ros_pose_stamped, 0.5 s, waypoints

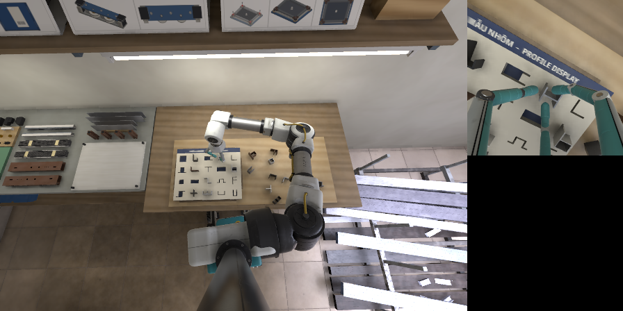R 450 13 904, 1 0 -100, -13 -99 0, 26, tips 0 -20 200, 17 10 199, -16 10 199. Base. Camera 34 -13 1975, 36 -5 -93, -14 -99 0
pose: {position: {x: 0.4497, y: 0.0132, z: 0.9044}, orientation: {x: -0.998, y: 0.063, z: -0.007, w: 0.001}}
gripper: {position: 0.0260}
thumb: {thumb_x: 0.0000, thumb_y: -0.0199, thumb_z: 0.1996}
index: {index_x: 0.0167, index_y: 0.0097, index_z: 0.1994}
middle: {middle_x: -0.0163, middle_y: 0.0097, middle_z: 0.1994}
base: {forward: 0.0000, left: 0.0000, turn_left: 0.000}

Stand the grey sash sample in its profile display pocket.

pose: {position: {x: 0.4896, y: -0.1762, z: 0.9224}, orientation: {x: -0.971, y: 0.238, z: 0.015, w: -0.014}}
gripper: {position: 0.0508}
thumb: {thumb_x: 0.0000, thumb_y: -0.0319, thumb_z: 0.1996}
index: {index_x: 0.0277, index_y: 0.0157, index_z: 0.1994}
middle: {middle_x: -0.0273, middle_y: 0.0157, middle_z: 0.1994}
base: {forward: 0.0000, left: -0.0001, turn_left: 0.000}
